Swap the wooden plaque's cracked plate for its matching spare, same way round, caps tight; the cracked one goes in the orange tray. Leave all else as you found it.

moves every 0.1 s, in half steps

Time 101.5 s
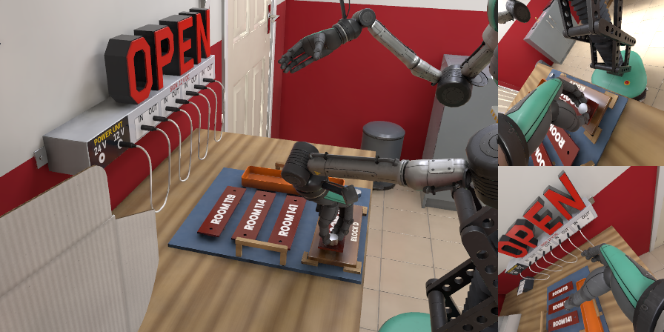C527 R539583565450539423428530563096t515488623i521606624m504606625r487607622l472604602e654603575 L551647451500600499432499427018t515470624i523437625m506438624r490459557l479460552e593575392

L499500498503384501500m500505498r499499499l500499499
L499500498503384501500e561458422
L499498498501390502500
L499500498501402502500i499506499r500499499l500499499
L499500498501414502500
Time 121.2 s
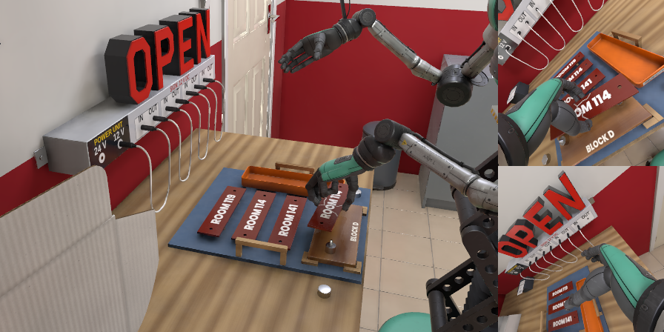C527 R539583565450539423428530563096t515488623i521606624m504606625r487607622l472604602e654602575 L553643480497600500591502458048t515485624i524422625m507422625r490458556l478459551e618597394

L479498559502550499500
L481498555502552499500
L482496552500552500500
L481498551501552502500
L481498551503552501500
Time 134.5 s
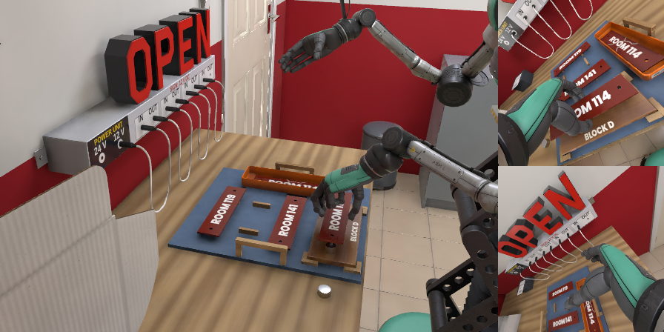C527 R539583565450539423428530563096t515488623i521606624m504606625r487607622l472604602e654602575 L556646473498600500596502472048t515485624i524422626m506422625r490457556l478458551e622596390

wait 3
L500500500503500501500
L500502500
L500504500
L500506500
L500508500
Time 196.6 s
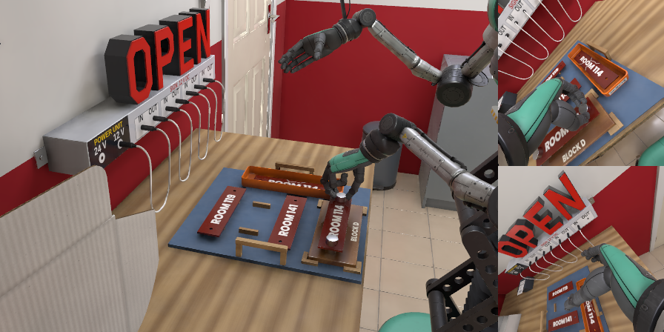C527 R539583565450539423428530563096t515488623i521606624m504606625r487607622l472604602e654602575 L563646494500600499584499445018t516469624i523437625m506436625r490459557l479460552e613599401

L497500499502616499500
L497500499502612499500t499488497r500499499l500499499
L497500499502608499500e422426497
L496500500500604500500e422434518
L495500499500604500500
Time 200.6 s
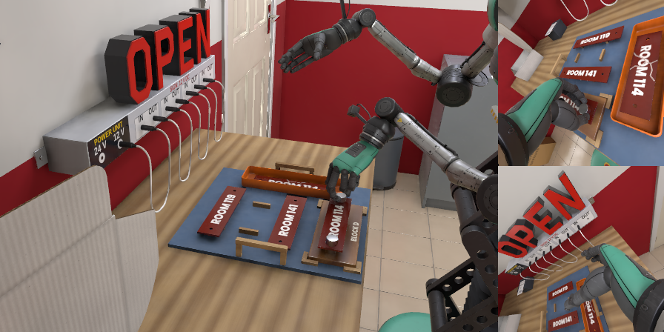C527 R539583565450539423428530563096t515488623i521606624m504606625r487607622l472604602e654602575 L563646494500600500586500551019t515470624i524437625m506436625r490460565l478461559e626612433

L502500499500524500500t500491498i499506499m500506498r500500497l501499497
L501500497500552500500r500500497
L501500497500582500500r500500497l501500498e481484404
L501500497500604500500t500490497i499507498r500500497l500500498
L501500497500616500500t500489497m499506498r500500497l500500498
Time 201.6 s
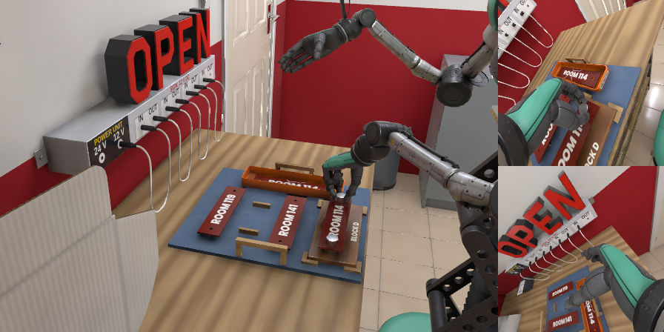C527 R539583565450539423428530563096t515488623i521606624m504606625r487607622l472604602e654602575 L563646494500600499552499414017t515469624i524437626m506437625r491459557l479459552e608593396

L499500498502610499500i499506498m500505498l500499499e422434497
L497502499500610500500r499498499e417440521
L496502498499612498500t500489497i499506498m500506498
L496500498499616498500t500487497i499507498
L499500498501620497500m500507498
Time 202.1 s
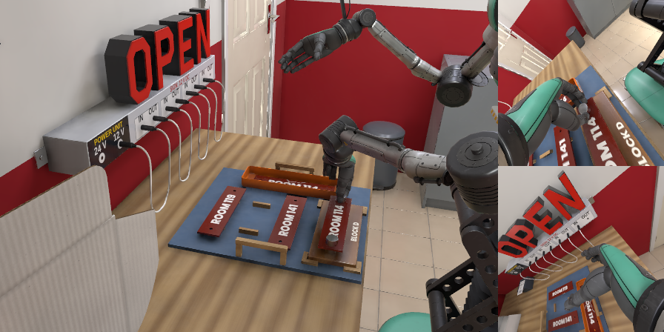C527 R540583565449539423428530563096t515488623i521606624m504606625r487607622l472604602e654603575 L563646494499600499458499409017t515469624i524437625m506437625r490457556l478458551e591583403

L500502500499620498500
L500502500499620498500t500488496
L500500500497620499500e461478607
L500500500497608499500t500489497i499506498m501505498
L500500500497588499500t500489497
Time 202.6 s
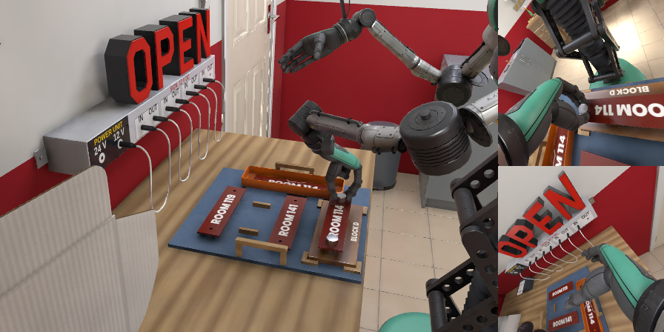C527 R539583565449539423428530563096t515488623i521606624m504606625r487607622l472604602e654602575 L563646494500600500401500489018t515470624i524438625m506437625r490457556l478458551e581579427

L500500500498558501500t500495499i500503499m500502499
Lt500499500i500499500m499500500
L502500499500488500500t500501500i500499500m499499500
L502500499500456500500t500501500i500498500m500498500
L500500500500426500500t500502500i500498500m500498500
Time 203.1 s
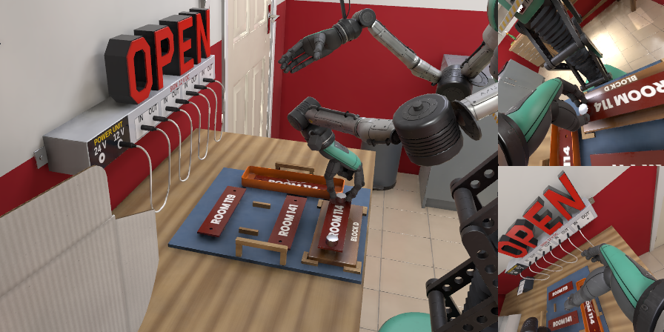C527 R539583565450539423428531563096t515488623i521606624m504606625r487607622l472604602e654602575 L563646494500600500400500501021t515473625i524437625m506436625r490457556l478458551e580579430

L499500498500400500500t500503500i500496500m500497500e520514416
L499498498502386499500t500506500i500493500m500493500r500502503l500500502
L499498498503382501500t500504500r500502506l501502505
L500498500503380501500r500501504l500501503
L500496500503380501500r500500502l501502505e547498403
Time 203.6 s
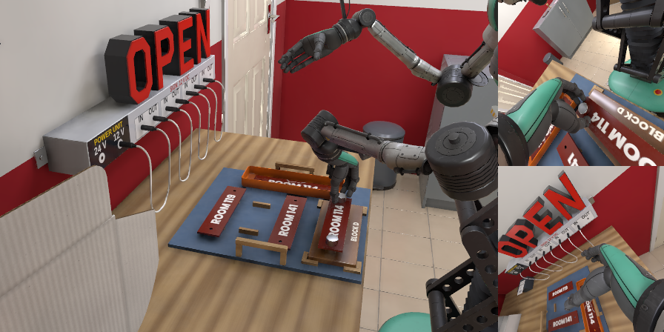C527 R539583565450539423428530563096t515488623i521606624m504606625r487607622l472604602e654602575 L563646493500600499441499419034t514478624i524429625m506428625r490459561l478459555e589583408

L500496500503382501500r500500502
L503496501503386501500e561518438
L504498502504388500500m501500500r500500502l500500502e585558466
L503498501503388501500r500500502e592572490
L501500502501386502500r500500502
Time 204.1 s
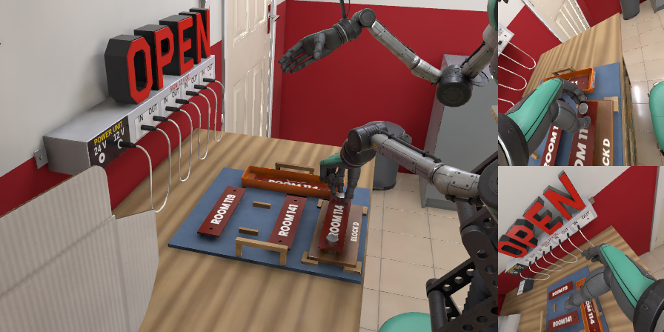C527 R539583565450539423428531563096t515488623i521606624m504606625r487607622l472604602e654602575 L563646493502600499537499407034t514478624i524429625m506428625r490459564l478461559e605591395

L499498503500382504500r500500502
L499498503499380503500
L498498501499380503500
L500498500499380503500t501494500i500505500m500505500
L500498500499380503500e544550618
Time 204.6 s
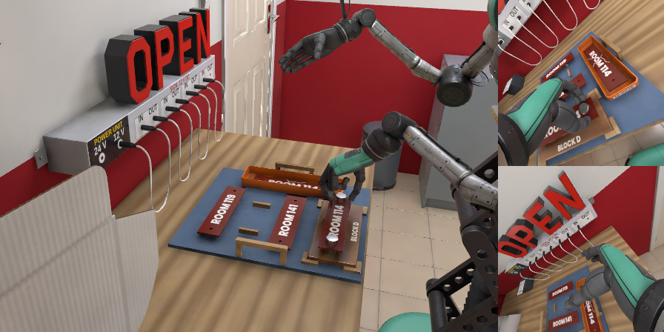C527 R539583565450539423428530563096t515488623i521606624m504606625r487607622l472604602e654602575 L563646493501600501599499484032t515477625i524430625m507429625r490459565l478461559e623608412

L501498502498390501500t500495500i500505500m500505500
L501498502498408501500t500495500i500505500m500505500
L501498502498434501500t500499500i499501500m500501500
L501500502498466501500t500494498i499503499m499503499
Lt501489497i499505499m499504498r500500497l501500497
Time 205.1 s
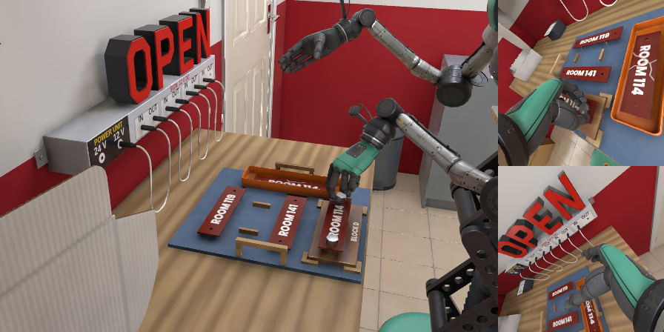C527 R539583565450539423428531563096t515488623i521606624m504606625r487607622l472604602e654603575 L563646494500600501586500551021t515471624i524435625m506435625r490459565l478461559e628613433

Lt501489497i499506499m500505498
Lt501489497i499506498m500505498r500500497
L499498498499512498500t501489497i499507498m500505498r500500497l501500498
L499498498499538498500l501499498
L499498498500568500500t501488497r500500497l500500498e484490421
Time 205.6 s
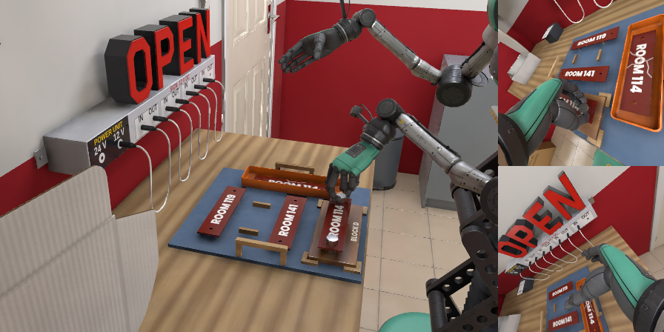C527 R539583565450539423428531563096t515488623i521606624m504606625r487607622l472604602e654603575 L563646494501600500591500541018t515470624i524436625m506437624r490459561l479460555e627612431

L498498497500596500500t501490497i499505498m500504499r500499497l500500498
L498500497500612500500t501488497i499506499l500500498
L499500498500618500500t500486496i499507498m500505498r500499498l500499498e456450382
L500498500502618499500r500499498
L500500500502618499500l500499499
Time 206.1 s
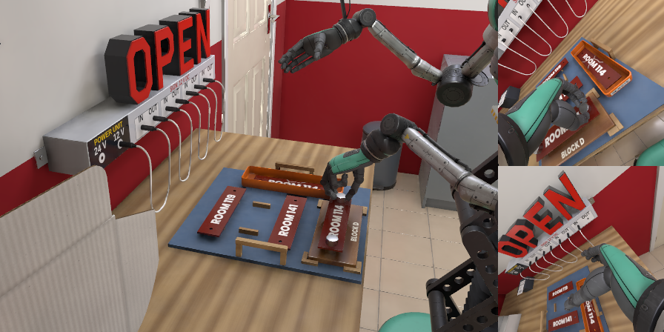C527 R540583565450539423428530563096t515488623i521606624m504606625r487607622l472604602e654602575 L563646493500600498587499451018t515469624i524436625m506437625r490458557l478459552e618603404

L500500500502616499500t500487496r500499499l500499499
L499500498502612499500
L499498498502610499500
L499500498502610499500e419438508
L497500499501612497500
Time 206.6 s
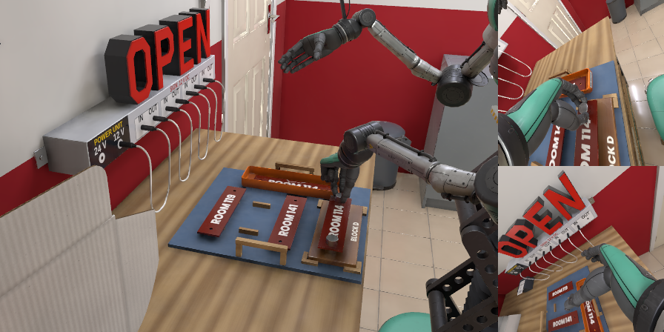C527 R539583565450539423428530563096t515488623i521606624m504606625r487607622l472604602e654602575 L563647493499600499507499400018t514469624i524436625m506436625r490458556l478458551e600586396

L497500499499614498500e432472558
L500500500499618498500
L502500499499620498500
L502500499499620498500
L502500499499620498500
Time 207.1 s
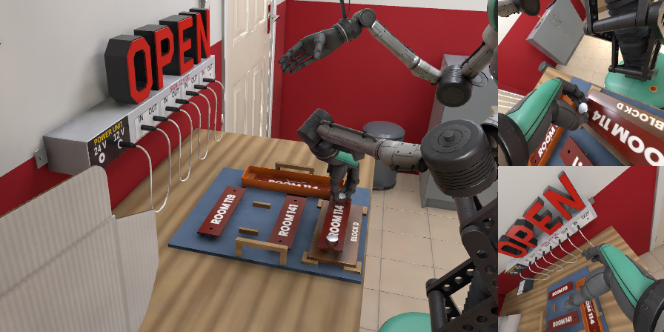C527 R539583565449539423428530563096t515488623i521606624m504606625r487607622l472604602e654603575 L563647493499600500418500443018t514469624i524436625m506436625r490458556l478458551e585582415

L502500499497614499500t501490498i499506499m500505499
L502500499497598499500t501492498i499505499m500504499
L502500499498574501500t501494498i499503499m500503499e484480560
L502500499498540501500t500497499i500501499m500500499
L501500497500508500500t500499500i500499500m500499500
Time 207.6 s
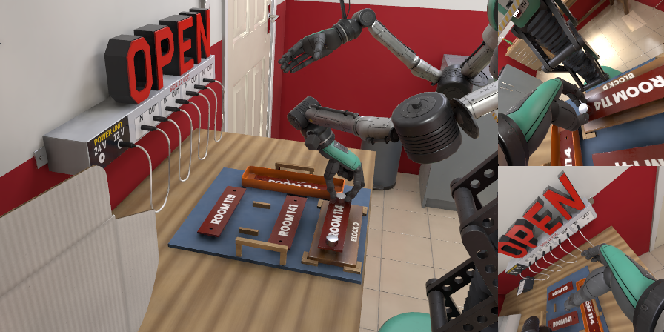C527 R539583565449539423428530563096t515488623i521606624m504606625r487607622l472604602e654602575 L563646494500600500401500513019t514470624i524437625m506436625r490458556l478458551e580578433

L501500497500472500500t500500499i500498500m500498500
L500500500500440500500t500501499i500497500m500498500
L500498500500410500500t501501500i500497500m500497500
L500498500502392499500t501506500i500495500m500494500r500501502l500501501
L499498498503382501500i500495500m500496500e535514394
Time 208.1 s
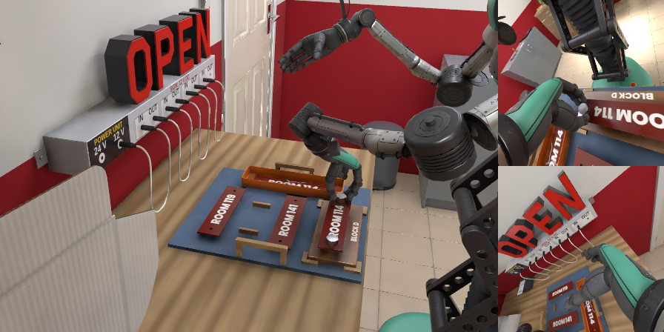C527 R539583565450539423428531562096t515488623i521606624m504606625r487607622l472604602e654602575 L563647493500600499409500459026t514473624i524432625m506432625r490458557l478459551e584582421

L499498498503380501500t501504500r500502506l501502505
L500496500503380501500m500499501r500501504l501501504
L500496500503382501500
L501496502503384501500r500500502l500500502e552506427
L502496503503386501500e571536451
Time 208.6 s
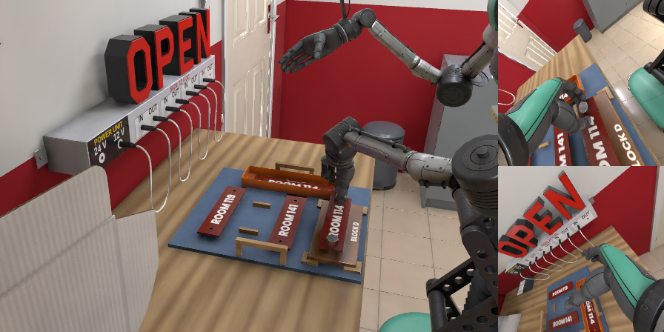C527 R539583565450539423428530562096t515488623i521606624m504606625r487607622l472604602e654602575 L563647493501600498488498401034t515477624i524429625m506429626r490460562l479460556e595583398

L503496505504386502500r500500502l500500502e589566478
L501496502502386503500r500500502l500500502
L500496500501384502500r500500502e584570525
L498496501501382502500r500500502
L499498503501380502500l501500501
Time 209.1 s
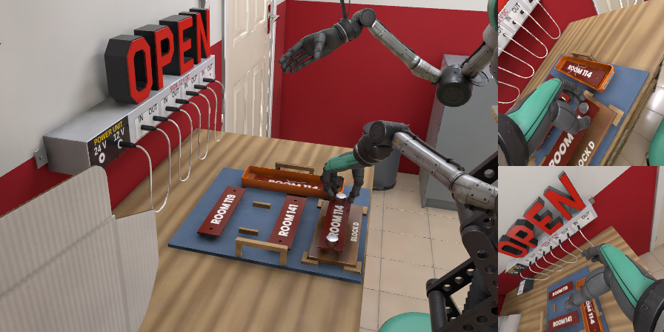C527 R539583565450539423428530563096t515488623i521606624m504606625r487607622l472604602e654602575 L563646493502600499577498436034t515477624i524429625m506429626r490460565l478461559e616600400

L499498503499380503500t500499501i500501501m500503500
L498498501499380503500t500494501i500507501m500506500e550554612
L500498500499382503500t500496500i500505500
L501498502499398503500t500495500i500507500m500506500
L501498502498418501500t500498499i500502499m500501499
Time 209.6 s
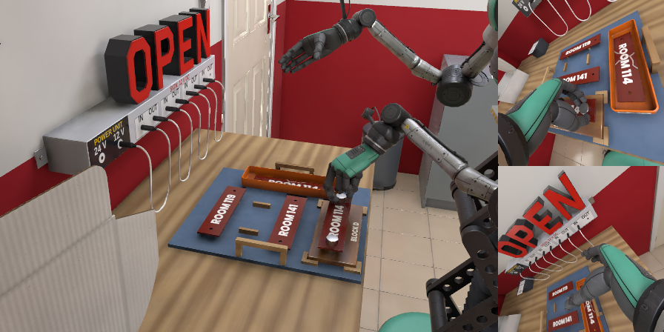C527 R539583565450539423428531563096t515488623i521606624m504606625r487607622l472604602e654602575 L563646493501600501595499531023t515473624i524435626m506435626r490460566l479461560e628612427

L501498502498450501500t500494499i499504499m500502499r500500499l500500499
Lt501489497i499506498m500504498r500500497l500500497
Lt501491498
Lr500500497l501500497
Lr500500497
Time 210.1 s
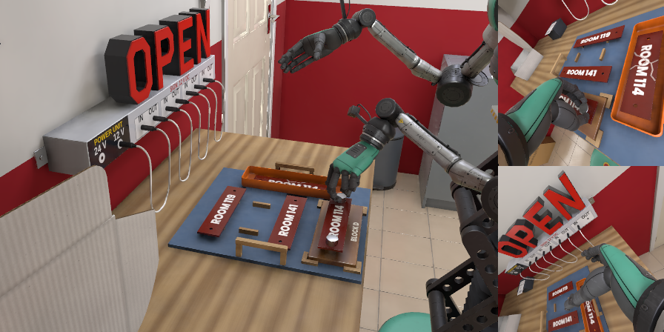C527 R539583565450539423428530563096t515488623i521606624m504606625r487607622l472604602e654602575 L563646494500600500586500551019t515470624i524436625m506437625r490460563l479461557e629613434

Lt501492498l500500498
L499498498500512500500r500500497l500500498
L499498498500538500500e488498456
L499500498500568500500r500500497l500499498
L498500497500594500500t500490498i499506499m500504499l500499498
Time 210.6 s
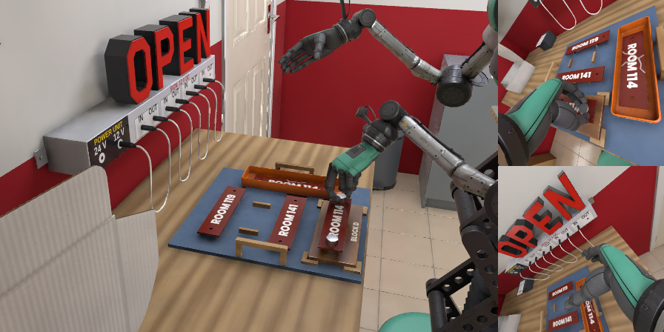C527 R539583565450539423428531563096t515488623i521606624m504606625r487607622l472604602e654603575 L563646494500600500596500528018t516470624i524437625m506437625r491460559l479460553e627612426

L499500498500610500500t500488497r499499498e465464381
L499500498500618500500t500487496i499507498m500504498l500499499
L499500498500620500500m500504498l500499499
L499500498502620499500r500499499
L499500498502618499500
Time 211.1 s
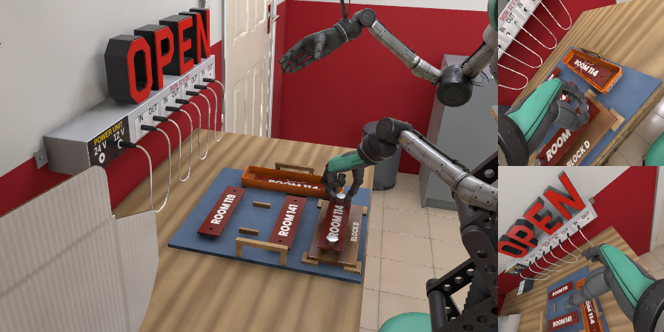C527 R539583565450539423428530563096t515488623i521606624m504606625r487607622l472604602e654602575 L563647493500600499575499434018t516469624i524437625m506437624r490459557l478459551e615600400

L499500498502612499500
L499500498502610499500r500499499
L499500498502610499500e420440510
L497500499499612498500e422450532
L497500499499614498500
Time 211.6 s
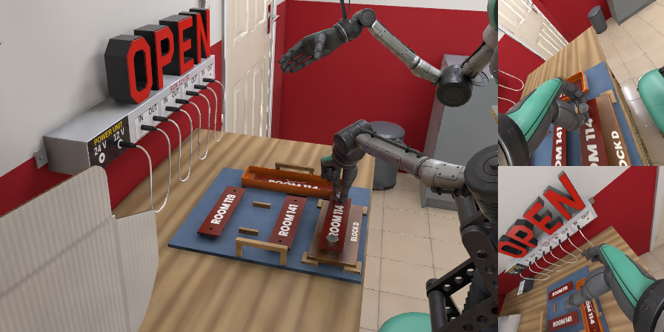C527 R539583565449539423428530563096t515488623i521606624m504606625r487607622l472604602e654602575 L563647493499600499487499401018t515469624i524436625m506436625r490458556l478459551e596584398

L500500500499618498500
L502502499499620498500
L502500499499620498500
L502500499499620498500
L502500499499614498500t500494499i499506499m500504499r500499500
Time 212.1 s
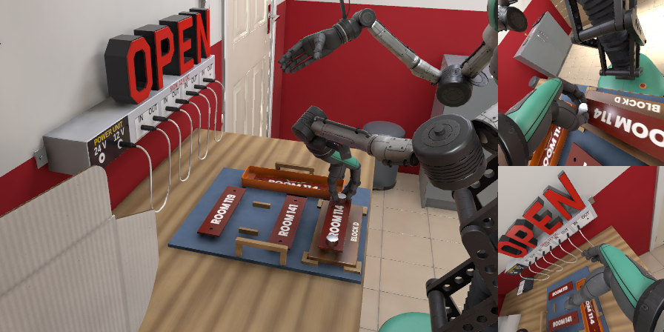C527 R539583565450539423428531563096t515488623i521606624m504606625r487607622l472604602e654602575 L563647493500600500408500461018t514469624i524437625m506436625r490458556l478459551e584582421

L502500499497598499500i499505499e474476582
L501500497498574501500t500494499i499504499m500503499
L499500498498540501500t500497499i500500499m500500499r500501500
L499500498500508500500t501499499i500499500m500499500
L499500498500472500500t501500499i500498500m500498500
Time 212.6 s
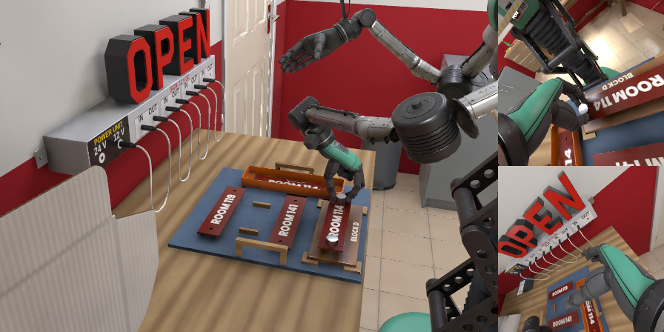C527 R539583565450539423428531563096t515488623i521606624m504606625r487607622l472604602e654602575 L563647493500600500401500513020t514471624i524437625m506436624r490458556l478458551e580579433

L501500497500440500500t501501500i500497500m500498500
L502500499500410500500t500502500i500497500m500497500
L500498500501392502500t500505500i500494500m500495500r500500502l500501501e526518406
L500498500503382501500t500505500i500495500r500500504
L500496500503380501500i500496500r500501503l500502505
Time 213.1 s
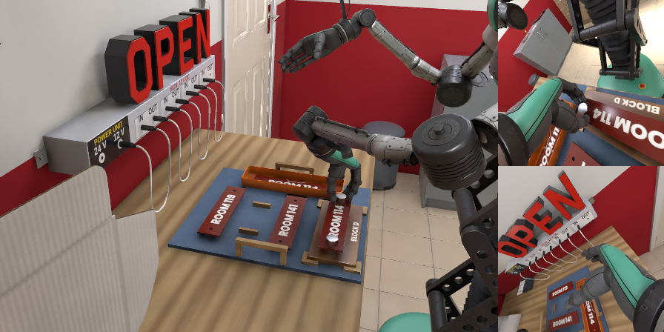C527 R539583565450539423428531563096t515488623i521606624m504606625r487607622l472604602e654603575 L563647493500600499419499441030t514476624i524430625m506430625r490458558l478459552e585583415

L499496498503380501500t501502501m500499501r500501506l500501504
L500496500503382501500
L501498502504382500500r500501504l501500502e555506428
L505496504504382500500r500500502e577538453
L504496502504384502500r500500502l500500502e593566480
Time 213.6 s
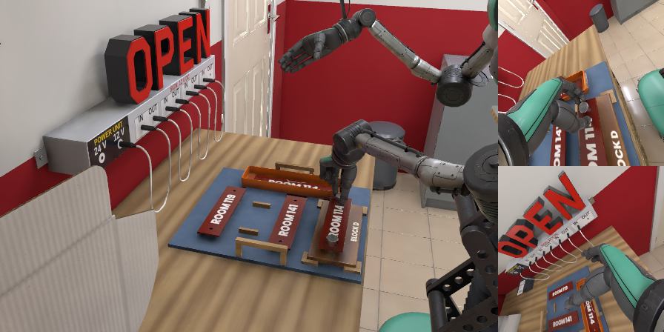C527 R539583565450539423428530563096t515488623i521606624m504606625r487607622l472604602e654602575 L563646493501600499510499400034t515478625i524429625m506429626r490460565l479461557e600586396

L503498501501386502500l500500502
L499498503501384502500
L498496504501382502500
L499498503499380503500l500500501
L498498501499380503500t500496500i500502500m500503500
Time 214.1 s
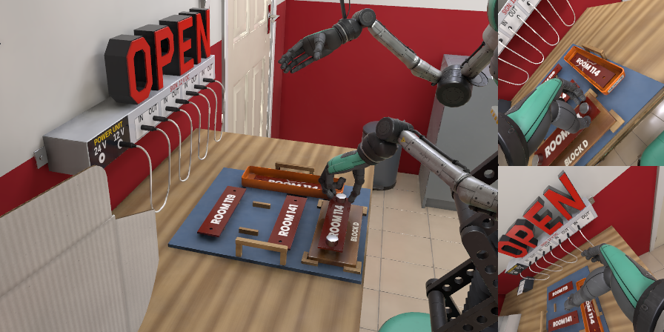C527 R539583565450539423428530563096t515488623i521606624m504606625r487607622l472604602e654603575 L563647493502600500590499456034t515478625i524429625m506429626r490460566l478461559e620604405

L501498502499380503500t500494500i500504500m500506500
L501498502499382503500i500504500
L501498502498400501500t500495500i500504500m500506500
L501498502498422501500t500496500i500504500
L500498500498454501500t500499500i500504500
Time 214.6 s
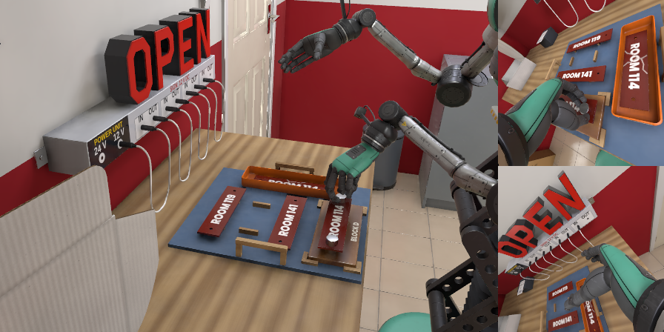C527 R539583565450539423428530563096t515488623i521606624m504606625r487607622l472604602e654603575 L563647493501600501590499544021t514471625i524434625m506437626r490460566l478461560e630613432

Lt501497499i500501500m500502499
Lt502491497i499502499m500504498r500500498l501500498
Lt502485495i499504498m500506497r500500497
Lt502485496i499505499l501500497
Li499506499m500506498r500500497
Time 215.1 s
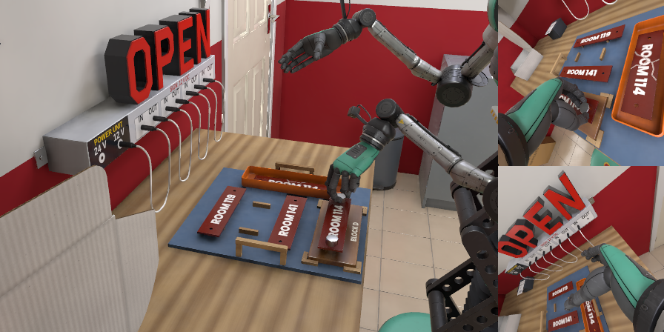C527 R539583565450539423428530563096t515488623i521606624m504606625r487607622l472604602e654603575 L563647493500600500586500551017t515469624i524435625m506438625r490460563l479461557e630613435

L498496501i499507498r500500497l500500498
Ll500500498
Lr500500497l500499498
hold
Lr499500497l500499498
hold
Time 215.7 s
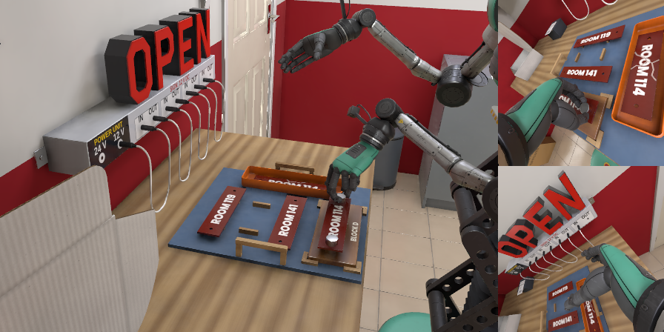C527 R539583565450539423428530563096t515488623i521606624m504606625r487607622l472604602e654603575 L563646493500600500586500551017t514469624i523435625m506439625r490460558l479459553e630613435

L498498501500514500500
L497496502500540500500r500499499l500499498e488496456
L497498502500570500500
L496498500500598500500
L498500501500614500500r500499499e464466380
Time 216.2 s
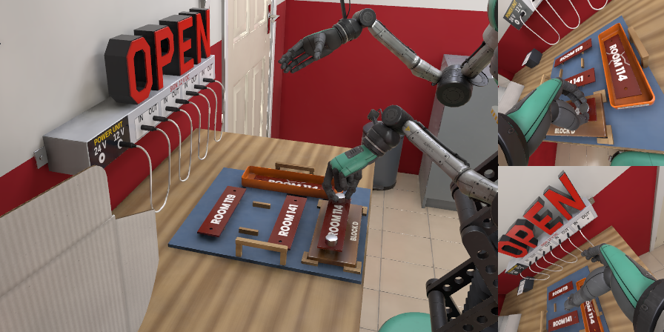C527 R540583565450539423428530563096t515488623i521606624m504606625r487607622l472604602e654602575 L562646493500600499600500499017t515469624i523436625m506439625r490459557l478458551e627611421

L498498501500618500500
L500498500502618499500
L500498500502620499500r500498499
L501498502502618499500
L500498500502616499500
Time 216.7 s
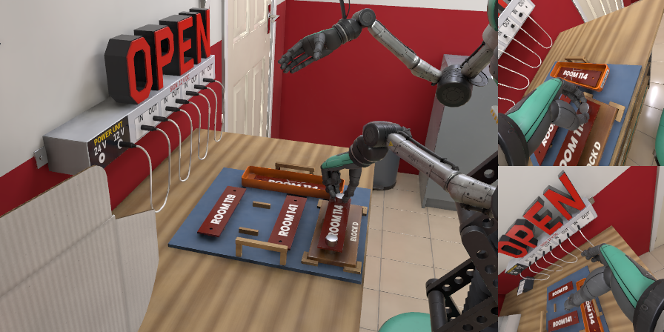C527 R539583565450539423428530563096t515488623i521606624m504606625r487607622l472604602e654602575 L562647493499600498550499413017t515469624i523435625m506439625r490457556l478458551e612597398

L500498500502612499500
L500498500501612497500
L500500500501612497500
L502500499501616497500
L502500499501618497500
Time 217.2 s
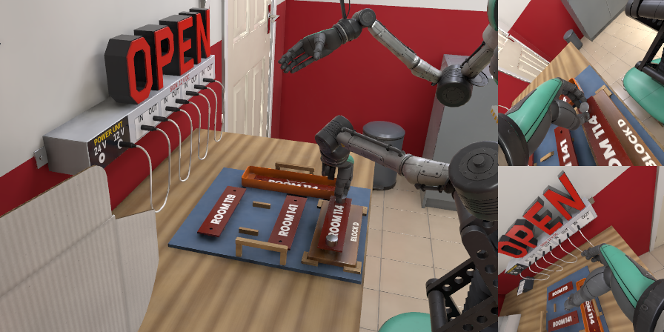C527 R539583565449539423428530563096t515488623i521606624m504606625r487607622l472604602e654602575 L562647494500600500454500411017t516468624i524434625m506438625r490457556l478458551e595587404

L502500499499620498500
L502500499500620500500t500488496
L503500498498620501500
L502500496498612501500
L500498496497594499500
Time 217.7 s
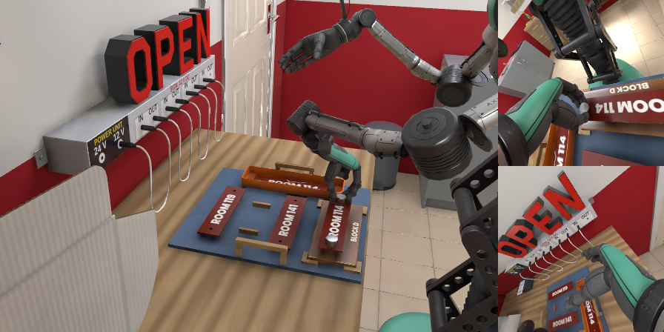C527 R539583565449539423428531563096t515488623i521606624m504606625r487607622l472604602e654602575 L562647494500600500400500492017t515469624i524435625m506438625r490457556l478458551e583583428

L500498496497566499500t500493498i500504499m500503499
L500498496498534501500t500499500i500501500m500501500
L500500496500500500500t500501500i500499500m500499500
L501500497500464500500t501501500i500498500m500499500
L499500498501434502500t501501500i500497500m500498500
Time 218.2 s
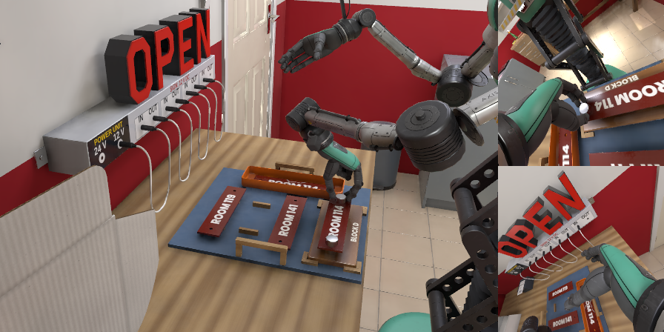C527 R539583565450539423428531563096t515488623i521606624m504606625r487607622l472604602e654602575 L562647494500600499400500499021t514471624i524433625m506436626r490457556l478458551e582582433

L499500498501406502500t501502500i500497500m500497500
L499498498503388501500t501506500i500494500m500492499r500502502l500501502e531522403
L499498498503380501500i500496500m500492499r500501504l500501503
L500496500503378501500i500499500m500495500r500502507l501503504
L500496500503378501500t500502500l501501505
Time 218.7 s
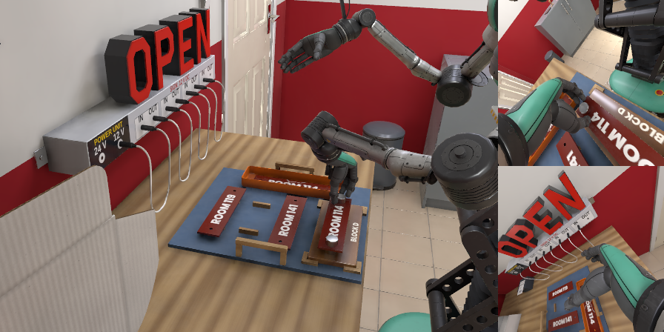C527 R539583565450539423428531562096t515488623i521606624m504606625r487607622l472604602e654603575 L562647493500600499444499417034t515477624i524429625m506428625r490459561l478461555e591587411

L500494500503378501500m500501500r500500504
L501494502504382500500r500500502l500500503
L502494503505384501500i500499500r500500502e569526452
L502496503504386502500l500500502
L504496502504384502500r500501501
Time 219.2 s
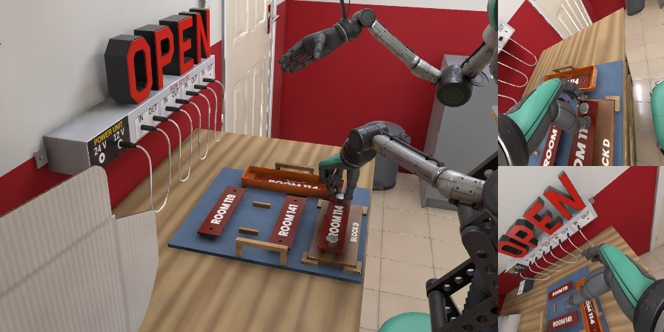C527 R539583565450539423428530563096t515488623i521606624m504606625r487607622l472604602e654602575 L562647493501600498540498408034t515478624i524428625m506429625r490459565l478461559e606592397

L502494503504382502500r500501501
L499494503504380502500
L499494503502380503500
L499494503502380503500t500497500i500502500m500503500
L501496502501380502500t500495500i500508500m500508500
